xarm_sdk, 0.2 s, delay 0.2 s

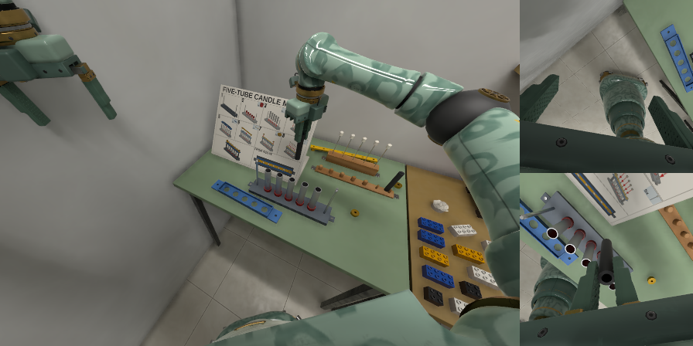R 551 -234 1054, -1 -2 -100, 35 -93 1, 17. L 523 272 1201, 0 1 -100, 0 -100 -1, 110. Base. Camera 142 -16 1377, 66 -14 -74, -21 -98 0
right.set_servo_cartesian([550.9, -234.4, 1054.3, 179.2, 1.0, 20.8])
right.set_gripper_position(132)
left.set_servo_cartesian([523.1, 272.3, 1201.1, -179.6, 0.0, 0.1])
left.set_gripper_position(850)
base.move(0.0, 0.0, 0.0)

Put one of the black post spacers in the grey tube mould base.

right.set_servo_cartesian([573.5, -142.4, 1078.0, 179.2, 0.7, 20.8])
right.set_gripper_position(100)
left.set_servo_cartesian([522.9, 272.3, 1201.2, -179.6, 0.0, 0.1])
